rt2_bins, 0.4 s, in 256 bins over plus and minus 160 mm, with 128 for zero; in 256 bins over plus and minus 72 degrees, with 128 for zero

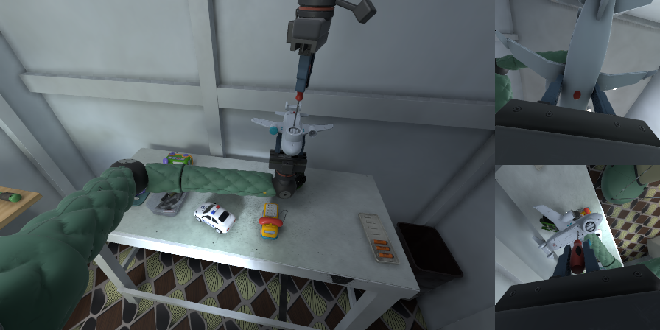R 625 -33 539, 3 1 -100, -95 30 -2, 22. L 650 -28 395, 0 0 100, 0 100 0, 51. Base. Head 9 39. Camera 149 13 685, 76 13 -64, 16 -99 0

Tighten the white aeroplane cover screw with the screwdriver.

0 126 131 127 130 130 39 255 128 128 128 128 128 128 159 128 128 128 128 128
